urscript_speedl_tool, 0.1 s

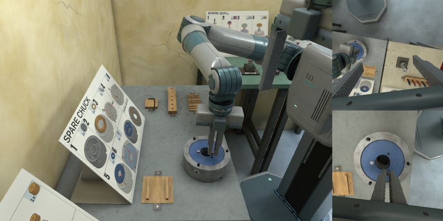R 151 551 527, 0 100 0, 99 0 -12, 9. L 222 234 340, 0 100 0, 32 0 -95, 128. Base. Camera 648, 0 59 80, 100 0 0

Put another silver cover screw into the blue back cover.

speedl(in_tool([0.001, 0.001, 0.024, 0.00, 0.00, 0.00]), a=5) # right
rq_move(255) # right
speedl(in_tool([0.000, 0.000, 0.000, 0.00, 0.00, 0.00]), a=5) # left
rq_move(0) # left
set_base([0.000, 0.000, 0.00])
